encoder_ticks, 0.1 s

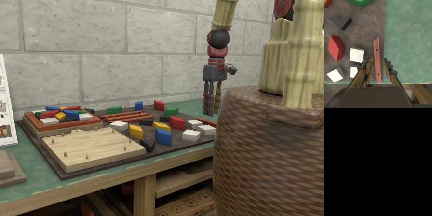R joints 35 12 43 103 2 21 -28, 422 -255 933, 0 0 -100, -14 -99 0, 34. Torso joints 343. Base. Camera -138 673 1186, 65 -73 -23, -74 -67 5
2444,2189,2534,3223,2068,2284,1726,34,343,0,0,2048

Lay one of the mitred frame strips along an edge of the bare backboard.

2453,2173,2543,3246,2066,2269,1714,34,343,0,0,2048
